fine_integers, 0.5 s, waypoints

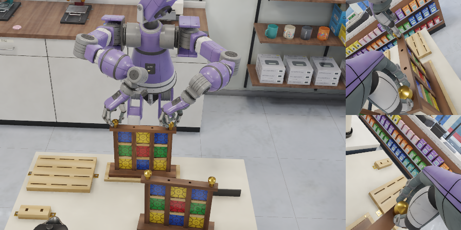R 559 -118 293, 0 0 -100, 41 -91 0, 21, tips 15 28 124, 24 63 126, 6 64 125, -10 43 56. L 558 113 293, 0 0 -100, -18 98 0, 20, tips 15 -29 124, 24 -64 125, 6 -65 124, -10 -43 56. Base. Camera 2001 85 1367, -81 2 -58, -1 100 5
55865,-11826,29293,30702,6656,-6,2076,1471,2809,12436,2422,6331,12557,571,6438,12534,-1024,4324,5569,55753,11316,29290,-2865,31282,-52,2041,1541,-2924,12389,2386,-6447,12530,595,-6484,12443,-988,-4326,5599,0,0,0

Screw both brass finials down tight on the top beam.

55843,-11822,29423,29494,10798,6,2862,1478,2314,12458,2429,6792,12573,570,6874,12548,-1023,4332,5572,55743,11426,29317,-7172,30572,10,2792,1604,-2498,12413,2398,-6886,12557,691,-6906,12485,-988,-4224,5598,-10,7,0
